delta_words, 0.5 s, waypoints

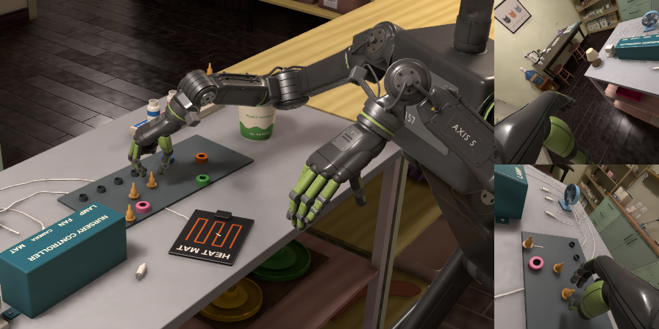R -180 926 1636, -1 100 0, -99 -1 -11, 23, tips 15 28 124, 23 67 125, 6 66 125, -10 40 65, -21 39 59. L 148 654 1059, 0 100 0, 90 0 43, 96, tips 15 12 123, 21 -106 124, 4 -106 125, -13 -107 122, -28 -104 102. Base. Camera 1840, 2 48 88, 100 -4 0

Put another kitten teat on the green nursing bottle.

R down 26 near 1 tipaway 0 open 1t500499500i500499500m500501500r500500501l500500501 L right 0 tipaway 0 B500500500
